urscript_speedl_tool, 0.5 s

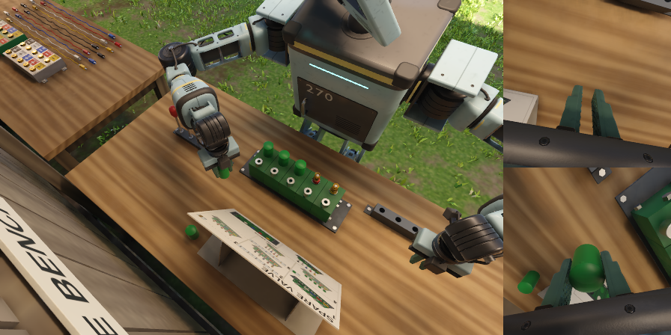R -114 748 448, 1 100 0, 88 -1 47, 35. L 406 734 158, -1 100 0, 80 1 -60, 14. Base. Camera 904, -3 85 52, 100 3 0

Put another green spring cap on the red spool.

speedl(in_tool([-0.117, 0.206, -0.032, -0.01, 0.01, 0.80]), a=5) # right
rq_move(253) # right
speedl(in_tool([0.000, 0.000, 0.000, 0.00, 0.00, 0.00]), a=5) # left
rq_move(222) # left
set_base([0.000, 0.000, 0.000])
